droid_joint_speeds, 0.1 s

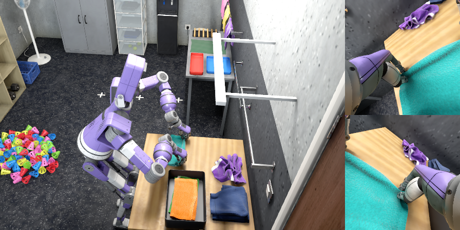R joints 83 34 -89 119 18 -89 94, 451 -58 805, 2 0 -100, 99 -12 2, 4, tips 15 32 124, 22 51 126, 4 51 127, -13 48 122. L joints 110 49 -120 119 23 -56 92, 479 148 805, 2 0 -100, -99 13 -2, 2, tips 16 -35 124, 21 -54 126, 1 -50 126, -13 -47 121. Torso joints 418. Base. Camera 391 -1412 2391, 0 75 -66, 100 2 2

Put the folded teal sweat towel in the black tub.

[0.09, 0.04, 0.15, 0.32, 0.16, -0.31, -0.03, 1.00, 0.000, 0.000, 0.000, 0.000, 0.000, 0.000, 0.000, 0.000, 0.000, 0.000, 0.000, 0.000, 0.19, 0.16, 0.07, 0.33, 0.20, -0.19, -0.11, 1.00, -0.003, -0.019, -0.008, 0.003, 0.028, -0.005, 0.000, 0.000, 0.000, 0.000, 0.000, 0.000, 0.001, 0.000, 0.000, 0.00]
